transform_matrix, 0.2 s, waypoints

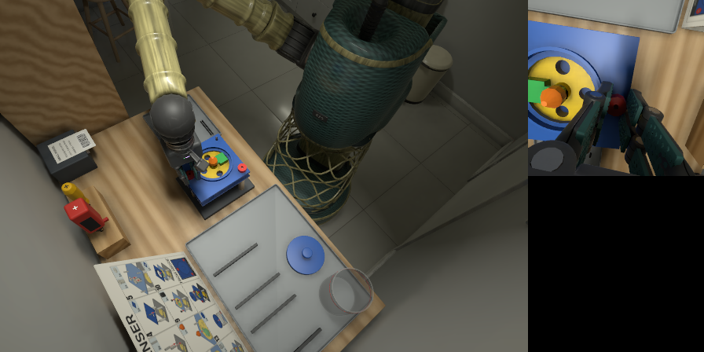R 691 -147 162, 0 1 -100, 91 -41 0, 20. Camera 916 192 879, -42 -22 -88, -60 80 9
matrix: 0.406 0.914 -0.001 0.691 0.914 -0.406 0.006 -0.147 0.005 -0.003 -1.000 0.162; gripper: 0.020

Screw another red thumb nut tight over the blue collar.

matrix: 0.778 0.629 -0.006 0.690 0.629 -0.778 0.002 -0.147 -0.003 -0.006 -1.000 0.163; gripper: 0.014
